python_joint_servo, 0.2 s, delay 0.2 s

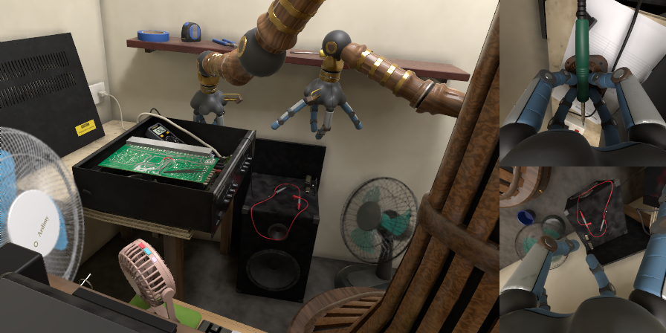R joints 0 3 -31 107 -5 -104 45, 524 -16 771, 14 -4 -99, 96 -25 14, 25, tips 0 -23 179, 146 0 157, 0 22 179, -146 0 157. L joints 14 35 -24 48 21 -62 24, 856 243 678, 31 -13 -94, -89 -40 -24, 32, tips 0 26 178, 24 -2 177, 3 -26 178, -27 2 178. Torso joints 421. Camera -366 679 1189, 79 -41 -46, -42 -90 7
right.servo_j([-0.004, 0.056, -0.547, 1.863, -0.080, -1.811, 0.788])
right.gripper.move(0.025)
right.move_thumb(0.000, -0.023, 0.179)
right.move_index(0.146, 0.000, 0.157)
right.move_middle(0.000, 0.022, 0.179)
right.move_ring(-0.146, 0.000, 0.157)
left.servo_j([0.246, 0.613, -0.421, 0.830, 0.363, -1.079, 0.414])
left.gripper.move(0.032)
left.move_thumb(0.000, 0.026, 0.178)
left.move_index(0.024, -0.002, 0.177)
left.move_middle(0.003, -0.026, 0.178)
left.move_ring(-0.027, 0.002, 0.178)
torso.move(0.421)

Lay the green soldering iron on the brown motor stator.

right.gripper.move(0.026)
right.move_index(0.146, 0.000, 0.158)
right.move_middle(0.000, 0.023, 0.179)
right.move_ring(-0.146, 0.000, 0.158)
left.servo_j([0.252, 0.607, -0.419, 0.843, 0.370, -1.076, 0.398])
left.gripper.move(0.036)
left.move_thumb(0.000, 0.028, 0.178)
left.move_index(0.027, -0.002, 0.178)
left.move_middle(0.003, -0.029, 0.178)
left.move_ring(-0.030, 0.002, 0.178)
